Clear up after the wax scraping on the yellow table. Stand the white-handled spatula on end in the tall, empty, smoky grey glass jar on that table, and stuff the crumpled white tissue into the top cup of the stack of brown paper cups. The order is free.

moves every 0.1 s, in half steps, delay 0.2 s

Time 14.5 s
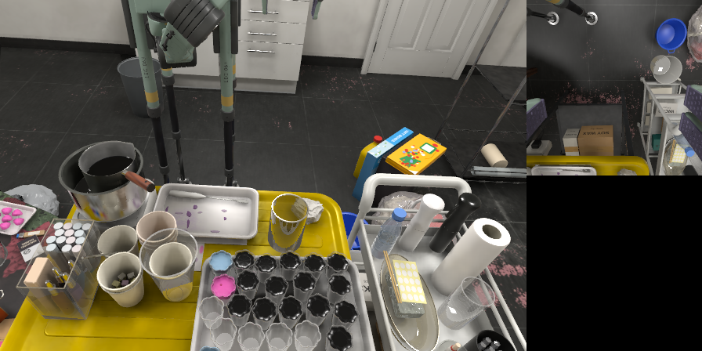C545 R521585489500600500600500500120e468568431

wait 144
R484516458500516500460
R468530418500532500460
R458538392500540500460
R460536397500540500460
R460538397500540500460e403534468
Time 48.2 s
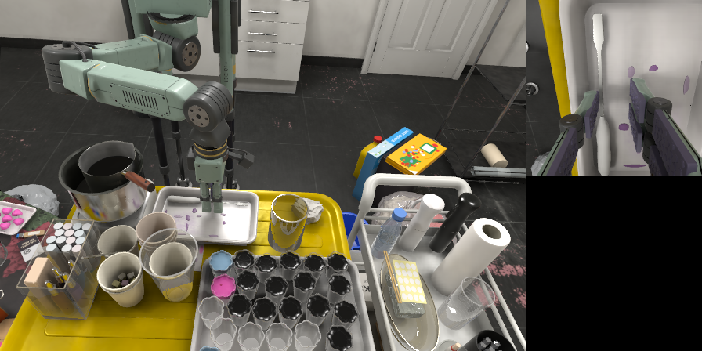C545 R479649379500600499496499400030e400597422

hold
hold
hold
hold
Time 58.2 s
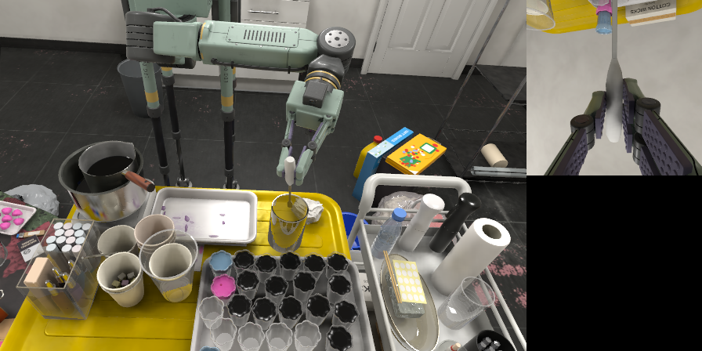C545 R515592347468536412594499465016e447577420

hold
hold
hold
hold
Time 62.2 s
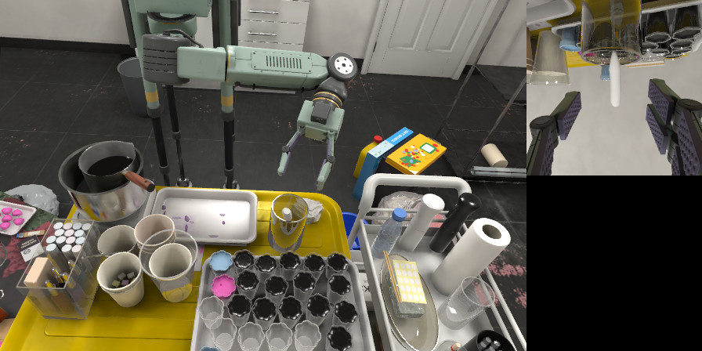C545 R526617372468546417593499463074e455586417

R522518525534510482500e519506502
R522522525534510482500e515492506
R521520522534510482500e510490507
R518522519534510482500e506488507
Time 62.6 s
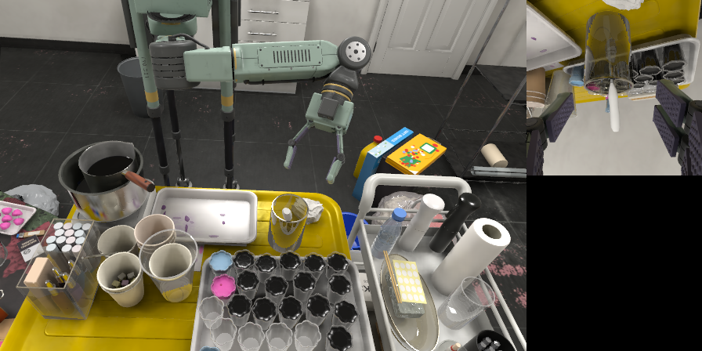C545 R530620377470568433590497456079e459587417

R518524514535508480500e502498501
R513524510535510480500
R510524507535510480500
R509526504534510482500e493512495
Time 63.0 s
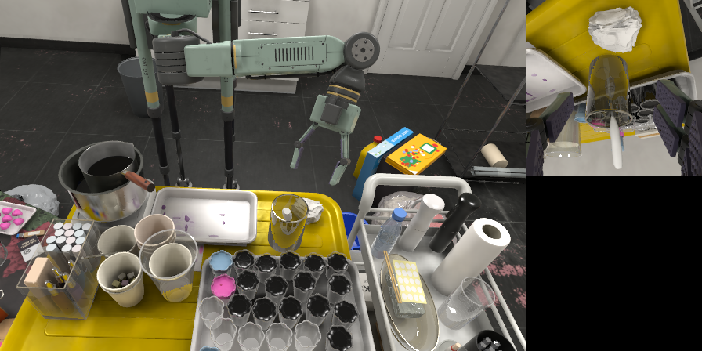C545 R534625380476585454586497450079e460587418

R508528501534508482500e491508496
R508526501532508481500
R506526501531508483500
R504518500521506487500
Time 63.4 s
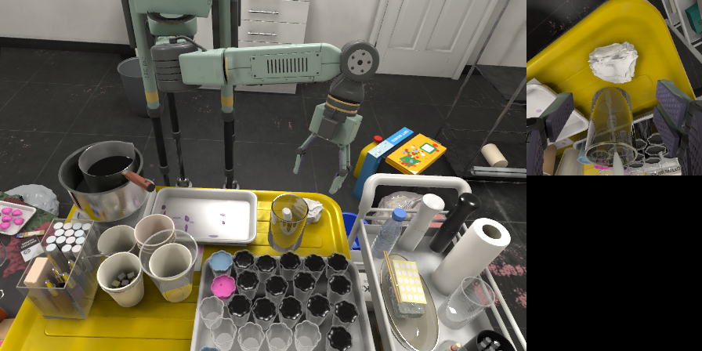C545 R535630381485596477583499444079e459590416

hold
hold
hold
hold
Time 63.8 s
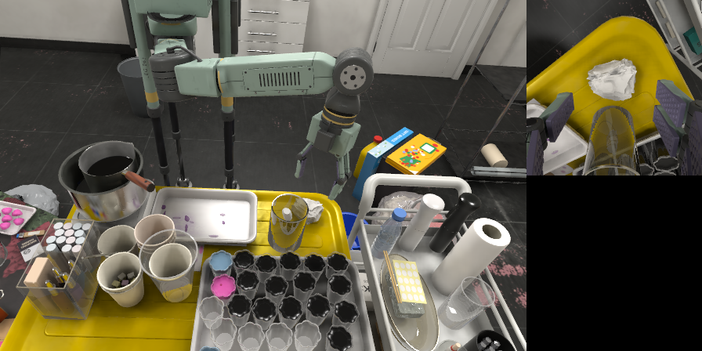C545 R536632381490599486581500441079e458593415

hold
hold
hold
hold
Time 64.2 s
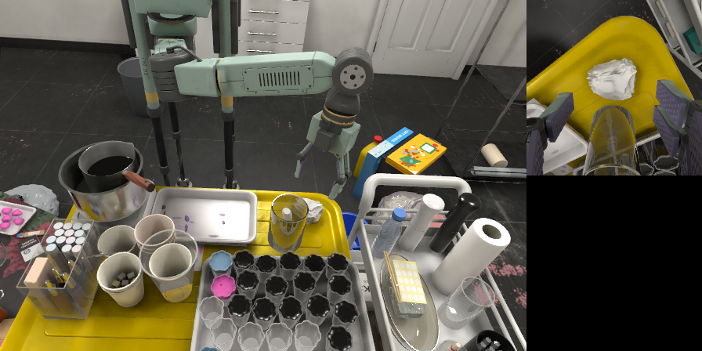C545 R536632381490598486581500441079e458593415

hold
hold
hold
hold
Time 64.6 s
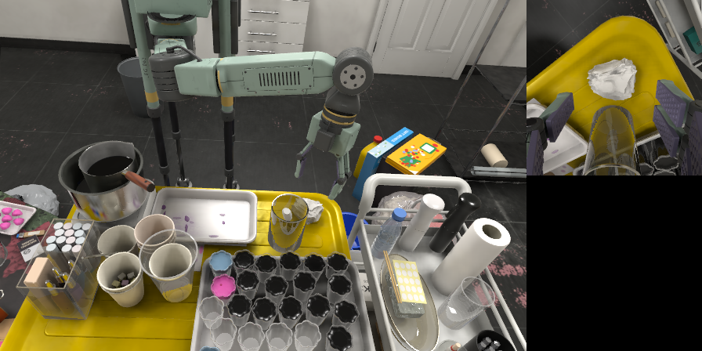C545 R536632381490598486581500441079e458593415

hold
hold
hold
hold
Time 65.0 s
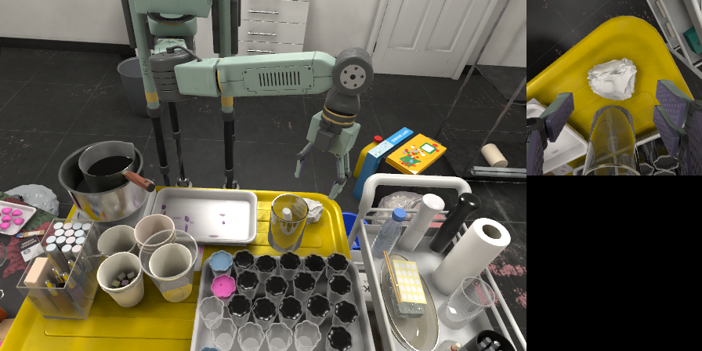C545 R536632381490598486581500441079e458593415

hold
hold
hold
hold
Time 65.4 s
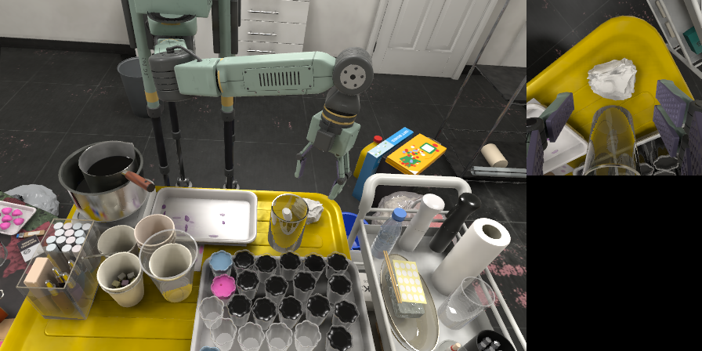C545 R536632381490598486581500441079e458593415

hold
hold
hold
hold
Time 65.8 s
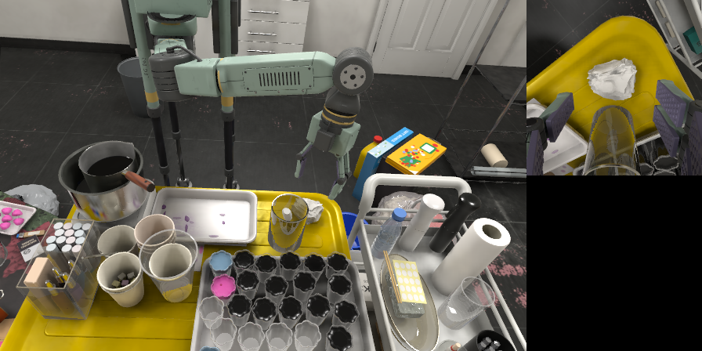C545 R536632381490598486581500441079e458593415

hold
hold
hold
hold
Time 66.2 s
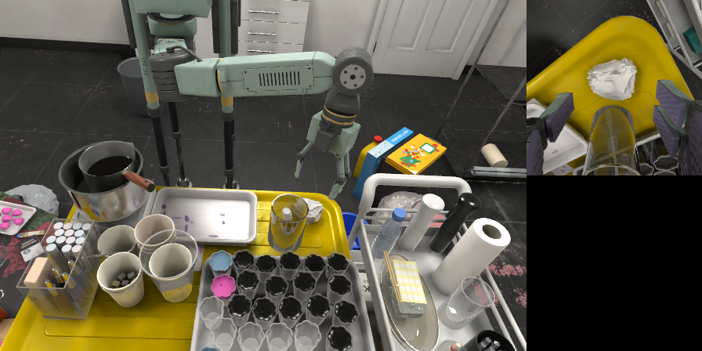C545 R536632381490598486581500441079e458593415

hold
hold
hold
hold
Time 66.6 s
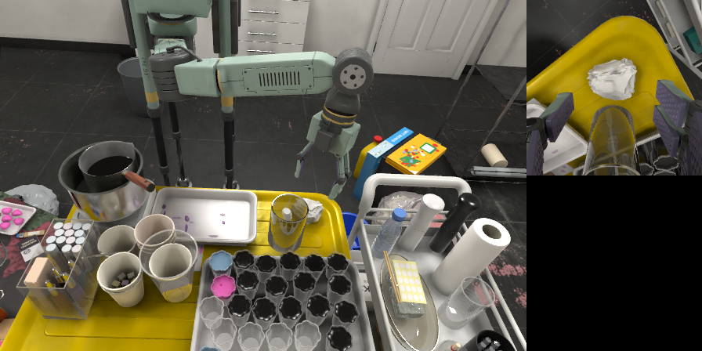C545 R536632381490598486581500441079e458593415

hold
hold
hold
hold
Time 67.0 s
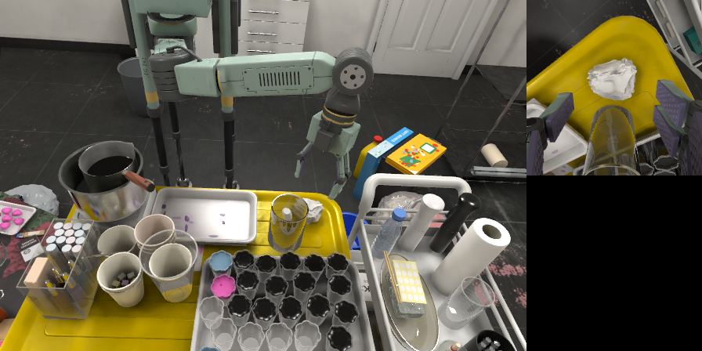C545 R536632381490598486581500441079e458593415

hold
hold
hold
hold
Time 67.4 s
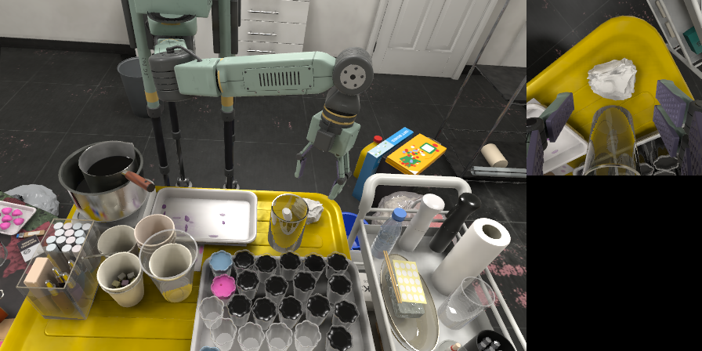C545 R536632381490598486581500441079e458593415

hold
hold
hold
hold
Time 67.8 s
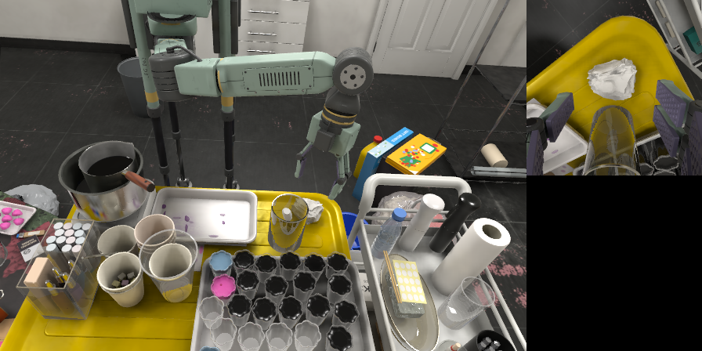C545 R536632381490598486581500441079e458593415

hold
hold
R497522497
R493544495e487508494
